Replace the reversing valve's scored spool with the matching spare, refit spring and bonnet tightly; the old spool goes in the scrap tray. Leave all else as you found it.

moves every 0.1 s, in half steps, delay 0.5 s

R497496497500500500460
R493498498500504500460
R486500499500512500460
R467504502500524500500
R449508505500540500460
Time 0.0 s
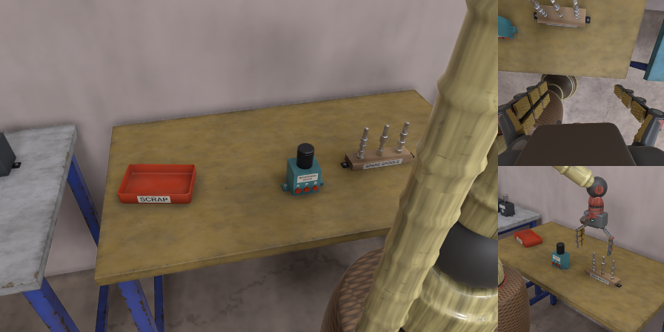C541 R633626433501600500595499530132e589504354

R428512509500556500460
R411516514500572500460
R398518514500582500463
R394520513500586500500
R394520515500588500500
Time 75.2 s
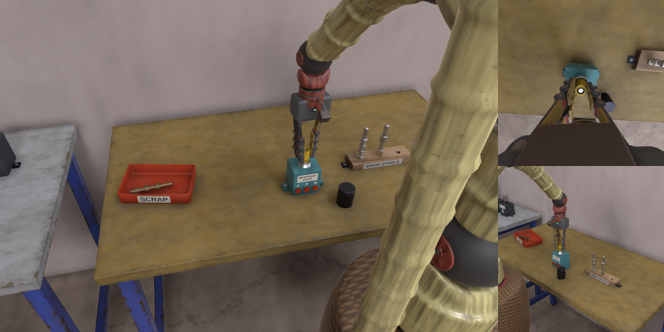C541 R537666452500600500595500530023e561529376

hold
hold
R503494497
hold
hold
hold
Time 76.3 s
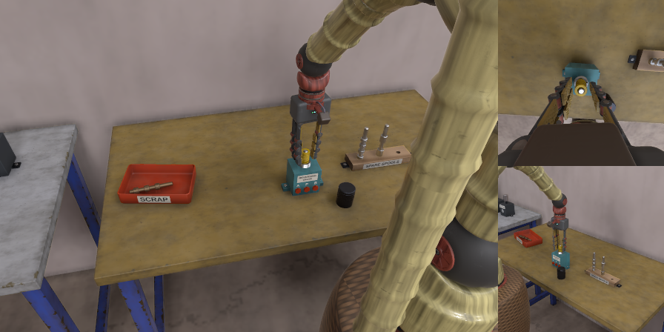C541 R537666452500600500595500530038e560530376

R534434481500434500500e519472464
R556470464498430501500e522482465
R577506451498434501500e528490468
R587524445500436500500e528494468
R586528446500436500500e523498472
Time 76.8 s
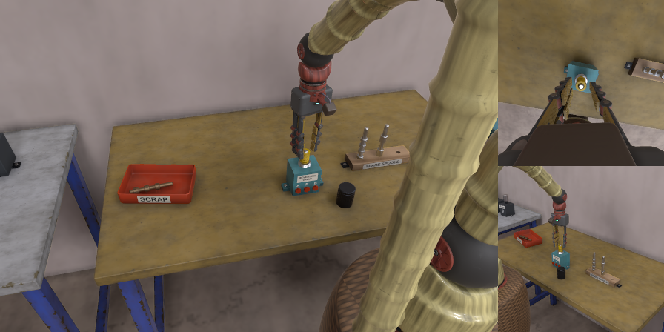C541 R537659452500600500589500546038e562527372

R571542454500434500500e518506490
R554558464499434498500
R531564481500444497500
R513560491500456497500
R505542496500470500500
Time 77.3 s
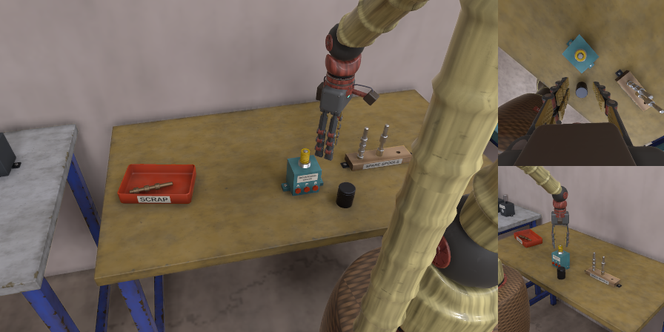C541 R555654441499600500541500591061e571521359

R502524496500482500500
R503508497
hold
R500498497500500500500
hold
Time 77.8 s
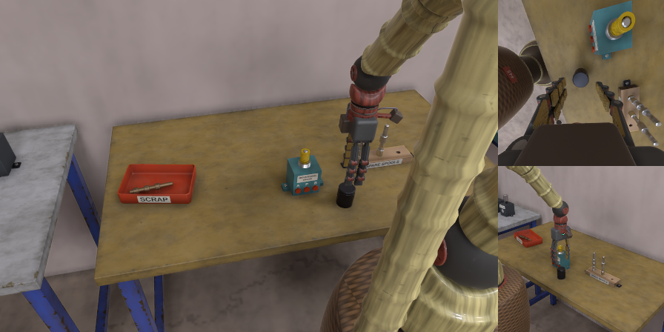C541 R564670435500600499492501600065e572526364

hold
hold
R502508499
R502520499
R502538499
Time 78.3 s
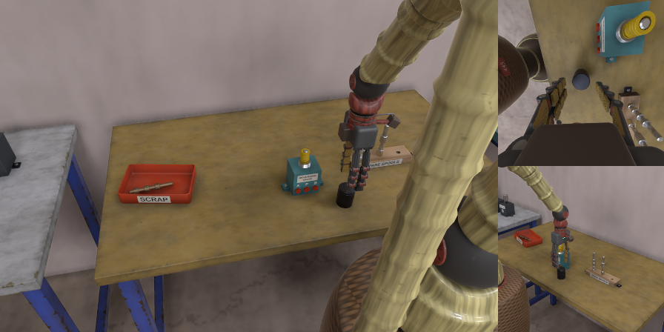C541 R564672435500600499487501599065e572527364

R502548499
R502552496
R502546499503500500500
R500536497
R500526497
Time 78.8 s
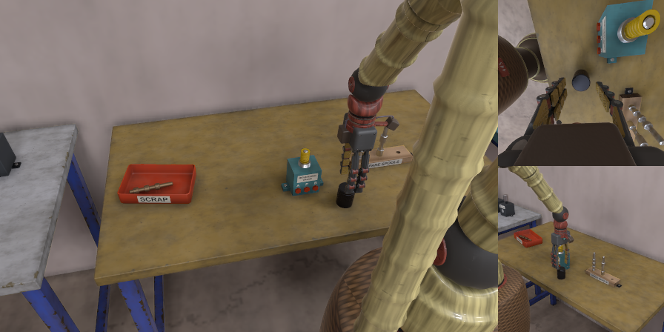C541 R564675435500600499487501599065e571529368

R502512499
hold
hold
R502496499500500500470
hold
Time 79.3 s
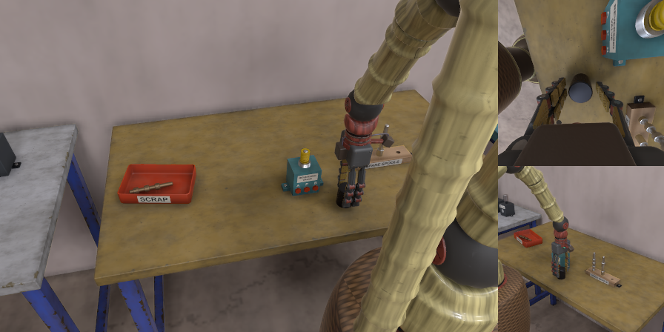C541 R564687435500600499487501599065e571534374

hold
hold
hold
hold
hold
hold
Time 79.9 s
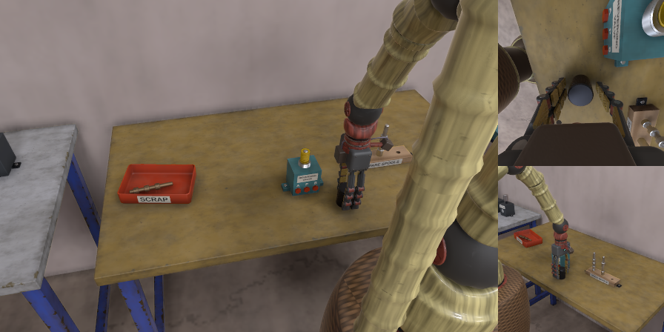C541 R564689435500600500487500599065e571535375

hold
hold
hold
hold
hold
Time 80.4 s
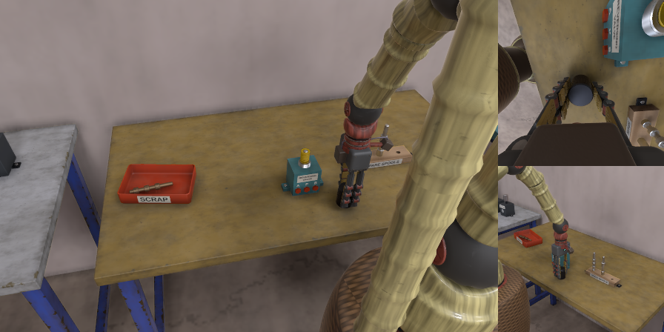C541 R564689435500600500487500599045e571535375

hold
R500488497500494500500
R500476497501488502500
R500454500501480502500e503484473
R502436499500472500500
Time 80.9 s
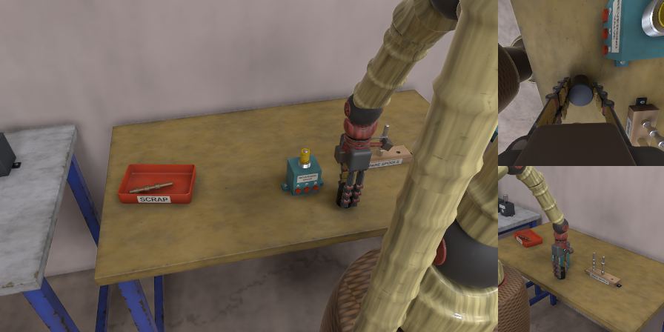C541 R564689435500600500487500599044e571535375

R502414499500460500500
R500400500500452500500
R501394502498448501500
R498396504498446501500
R484404512498442501500
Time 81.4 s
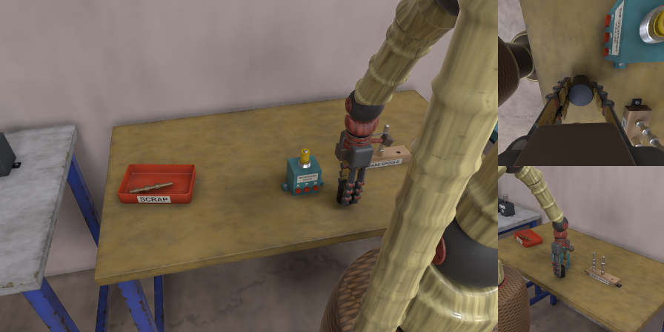C541 R564685435500600500478500598044e571533371

R462416523500436500500
R439442540500436500500
R423470549500442500500
R416490552498446501500
R419496550500448503500
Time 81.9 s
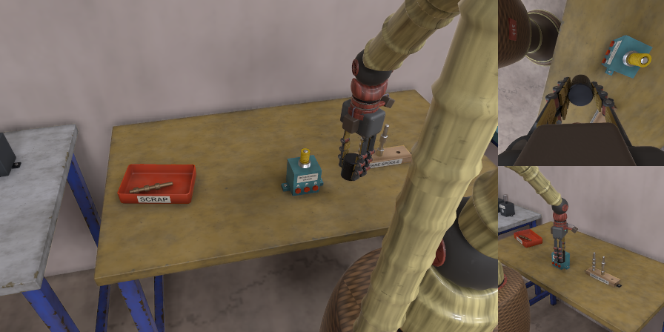C541 R564658435500600500435500576044e572521355

R436502540503454503500
R454510527503462503500
R478514511501474502500
R494514505501486502500
R503508500501494502500
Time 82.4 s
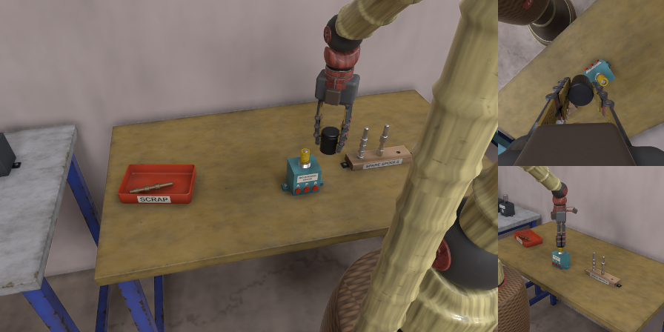C541 R548649445501600499407501536044e567521362

hold
hold
hold
R503506497
R503518497
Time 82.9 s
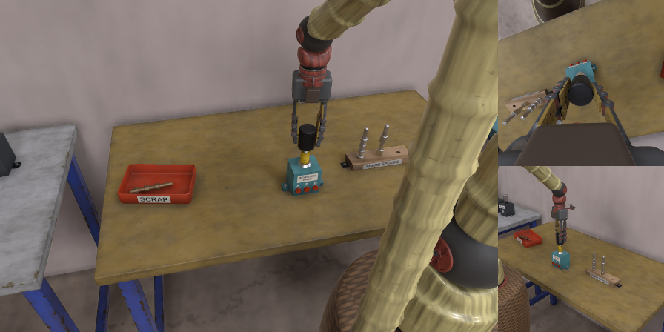C541 R536652452501600500400501506044e562524370

R503530497
R502536499
R502534499
R502528499
R503520497
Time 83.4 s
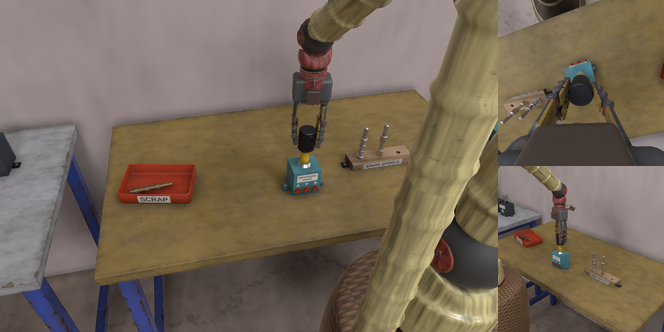C541 R537654452500600500400500505044e562525371

R502516496
R503512497
R502510499
hold
R502500499
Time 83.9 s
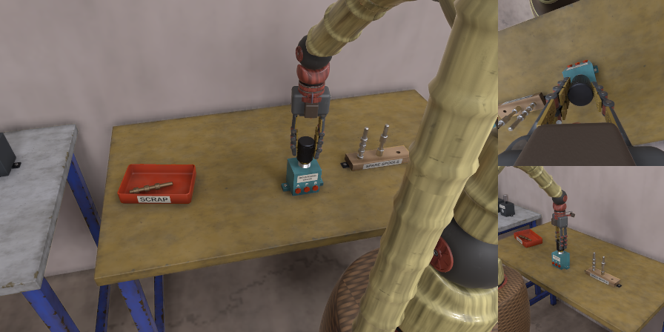C541 R536664452500600500400500505044e561529375

hold
hold
R502500499498532501500
R502500499500564500500
R502500499500590500500
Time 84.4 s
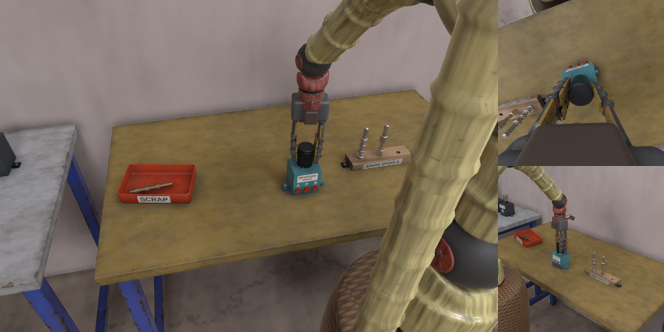C541 R537667452501600500400501505044e560530376

R502500499500604500500
R502500499500612500500
R502500499500614500500
R500500497500614500500
R500500497499614498500
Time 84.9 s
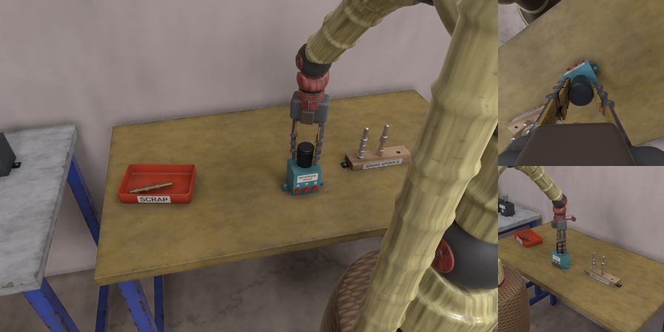C541 R537667452500600500410500544044e560530377

R500500497499614498500
R500500497499614498500
R502500499499614498500
R502500499499614498500
R502500499499614498500
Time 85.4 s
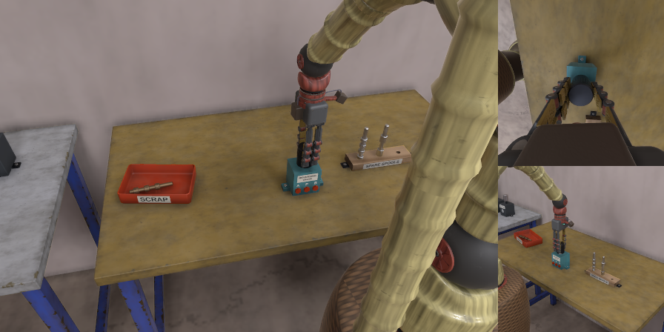C541 R537667452499600500491500600044e560529377

R502500499499616498500
R502500499500616500500
R502500499500614500500
R502500499499614498500
R502500499499614498500
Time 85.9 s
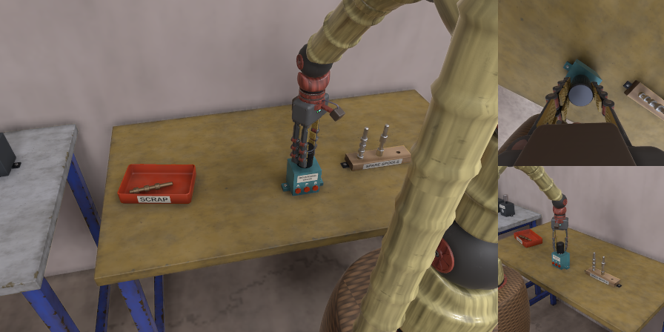C541 R537667452500600500582500558044e560529377

R502498499500614497500
R502498499500614497500
R502498499497614497500
R502498499497614497500
R502498499497614497500
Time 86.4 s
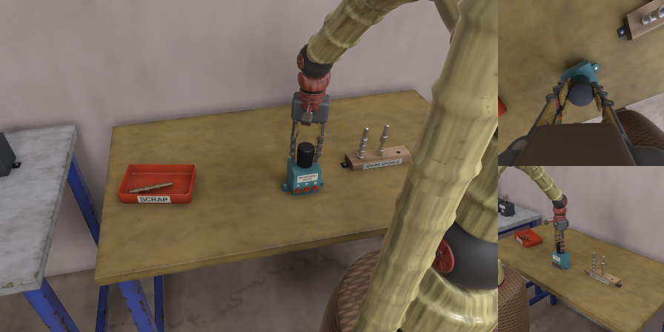C541 R537667452499600500591501458044e560529377

R502498499497614497500
R503498500496614498500
R503498500497610500500
R503498500497598500500
R503498500497578500500
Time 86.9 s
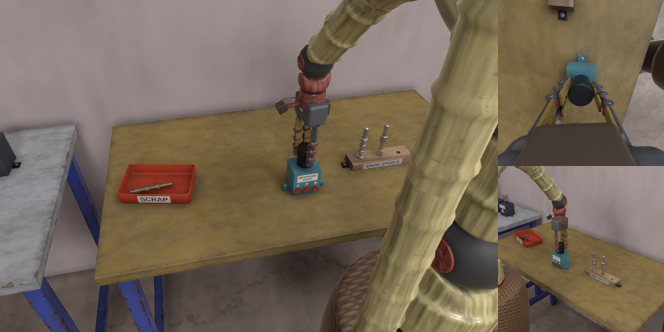C541 R537667452499600501509501400044e560528377

R503498500498546501500
R503498500498518501500
hold
hold
R503500500498500501511
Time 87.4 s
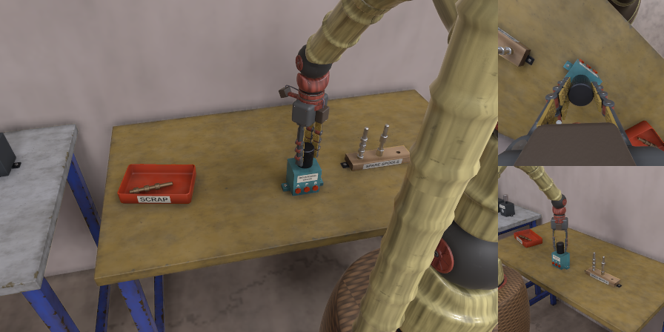C541 R537667452501600501427501432044e560528378

hold
hold
hold
hold
hold
R502496496500494500500
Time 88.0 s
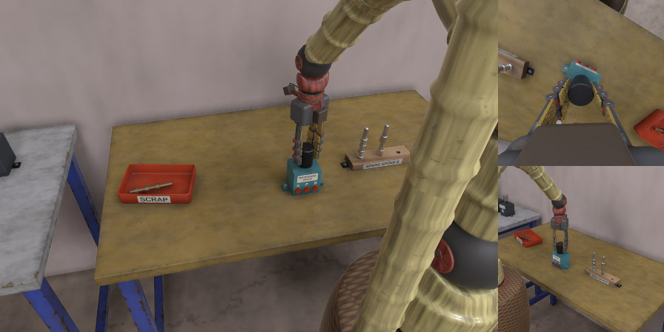C541 R537667452501600501421501438045e560528378

R503496497500468500500
R503496497498438501500
R502498499500412503500
R502498499501396502500
R504496499501390502500
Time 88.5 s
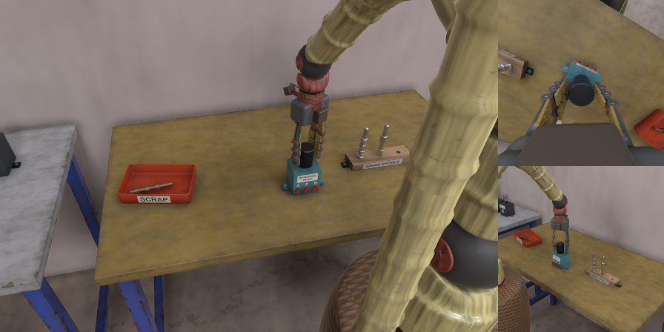C541 R537667453500600500422500438055e560528378

R504496499500388500500
R502496499500388500500
R502496499498386501500
R502496499500386503500
R504498499500388503500
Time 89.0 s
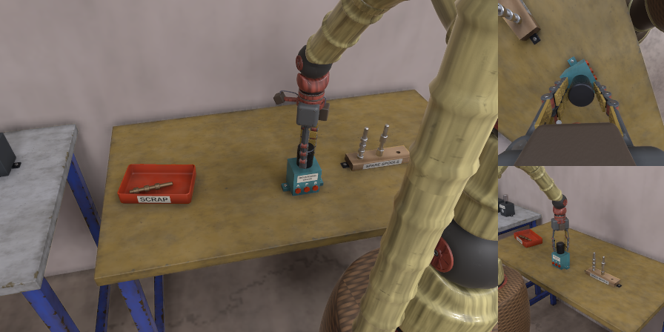C541 R537667452500600500491500400055e560528378

R503498497500388500500
R502496499500388500500
R502496499501386502500
R503498500500386503500
R504498499498388501500
